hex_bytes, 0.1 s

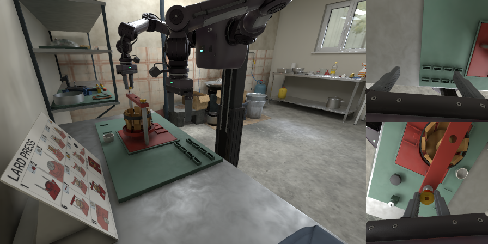R -307 161 968, 0 100 0, -50 0 -87, 28. L -15 186 572, 0 100 0, -51 0 86, 110. Base. Camera 451, 0 36 93, 100 0 0

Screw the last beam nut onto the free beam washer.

80680680B800800800FC8800800800800800800000800800800
